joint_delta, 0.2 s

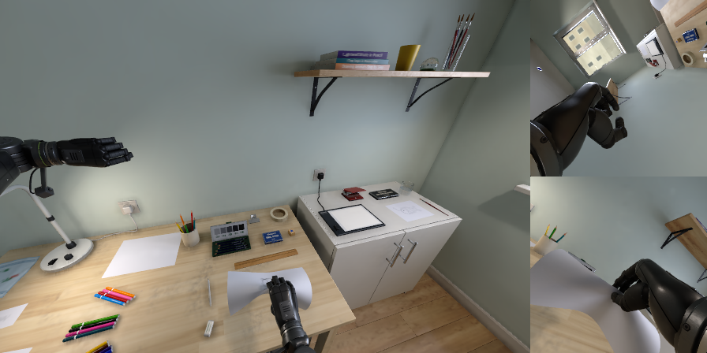R joints -19 13 -26 112 -81 -29 85, 404 -127 142, 76 0 -65, 65 -1 76, 1, tips 15 39 124, 21 55 126, 4 54 125, -13 50 121, -28 52 109. L joints 99 29 -91 15 -9 87 11, 688 263 560, 81 -57 -13, 57 82 5, 6, tips 17 -32 106, 18 -62 108, 7 -43 74, -10 -40 66, -21 -39 60. Torso joints 380. Camera 80 -21 759, 85 -22 -48, -25 -97 0

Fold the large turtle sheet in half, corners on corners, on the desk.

R577493502445563506464499t500501500i500500500m500499499r500500500l500500500 Lt500500500i500500500m500499500r500500500l500500500
